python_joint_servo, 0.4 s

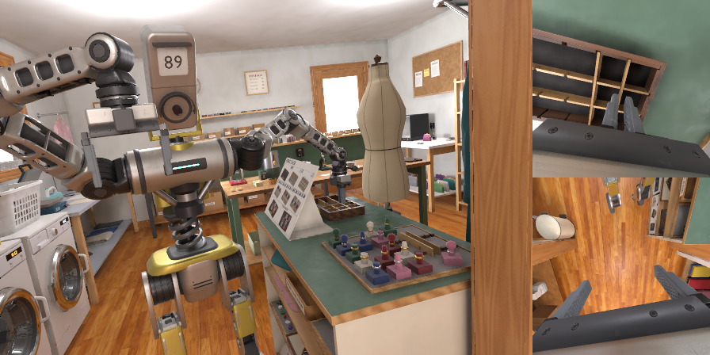R joints 137 36 -105 98 -51 99 -119, 378 -141 385, 0 0 -100, 0 100 0, 110. L joints 58 131 -122 71 -41 51 -7, -101 692 66, 1 0 -100, 98 -21 1, 11. Torso joints 483. Base. Camera 991 -157 447, -90 41 -17, 43 90 -12
right.servo_j([2.396, 0.623, -1.832, 1.718, -0.886, 1.721, -2.084])
right.gripper.move(0.110)
left.servo_j([1.014, 2.284, -2.124, 1.234, -0.711, 0.895, -0.123])
left.gripper.move(0.011)
torso.move(0.483)
base.move(0.000, 0.000, 0.000)

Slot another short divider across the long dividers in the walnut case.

right.servo_j([2.398, 0.623, -1.831, 1.716, -0.885, 1.722, -2.084])
left.servo_j([0.818, 2.347, -1.866, 1.416, -0.761, 0.930, -0.090])
torso.move(0.482)
